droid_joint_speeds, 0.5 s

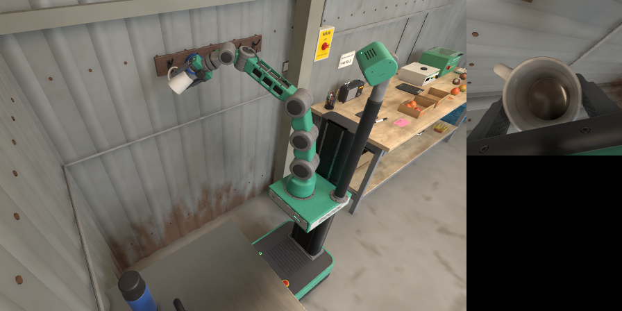R joints 66 11 -6 64 -28 50 79, 415 -516 589, 60 -61 -51, -60 7 -79, 78. Torso joints 578. Camera 856 561 1075, -43 -64 -64, -82 57 -1

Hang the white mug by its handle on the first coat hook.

[0.14, 0.49, -0.11, -0.62, 0.12, 0.07, 0.39, 0.38, 0.000]
